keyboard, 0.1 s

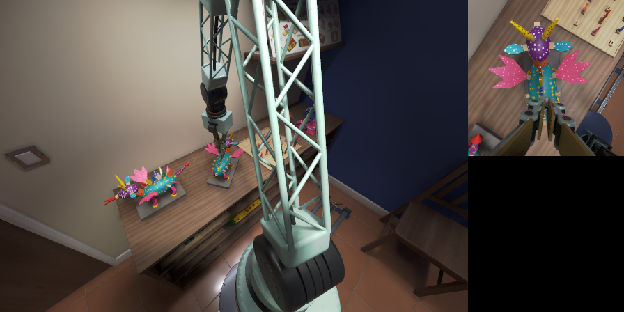R -70 588 652, 3 100 8, 89 1 -45, 5. Camera 833, 0 70 71, 100 0 0

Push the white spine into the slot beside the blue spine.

> a3 f10 s1 q2 l1 x5
